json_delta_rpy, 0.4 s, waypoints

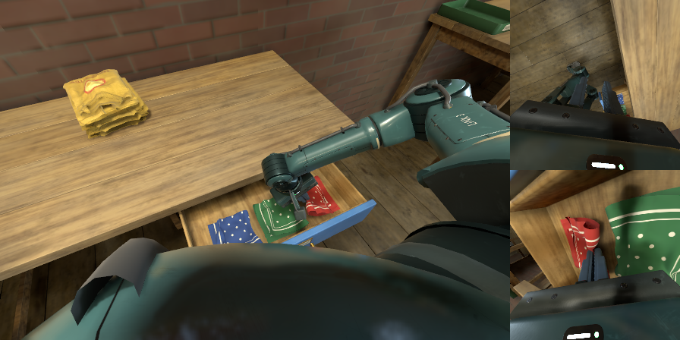R 353 -309 729, -1 -50 -87, 0 87 -50, 2. L 281 348 1094, 7 -5 -100, 83 -55 9, 29. Base. Head -25 52. Camera 97 -32 1305, 56 -26 -79, -42 -91 0

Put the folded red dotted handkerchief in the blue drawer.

{"right": {"position": {"x": 0.2, "y": -1.3, "z": -1.3}, "rotation": {"roll": 0.7, "pitch": -0.3, "yaw": 0.0}, "grip": 0.11}}
